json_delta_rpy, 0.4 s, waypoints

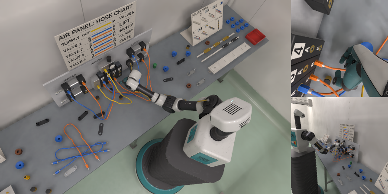R 619 -307 930, 67 36 -65, -35 -61 -71, 10, tips 18 29 106, 18 65 108, 6 44 74, -10 40 66, -21 39 59. Base. Camera 302 382 2301, 7 -43 -90, -92 -38 11

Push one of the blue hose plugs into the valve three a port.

{"arm": {"position": {"x": -90.0, "y": 53.4, "z": 17.6}, "rotation": {"roll": 0.1, "pitch": 0.1, "yaw": 0.0}, "thumb": {"thumb_x": 0.1, "thumb_y": 0.0, "thumb_z": 0.0}, "index": {"index_x": 0.2, "index_y": 0.3, "index_z": -0.7}, "middle": {"middle_x": 0.5, "middle_y": 0.2, "middle_z": 0.2}, "ring": {"ring_x": 0.0, "ring_y": 0.3, "ring_z": -0.1}, "little": {"little_x": 0.6, "little_y": -0.5, "little_z": -0.1}}, "base": {"forward": -0.1, "left": 0.1, "turn_left": 0.0}}
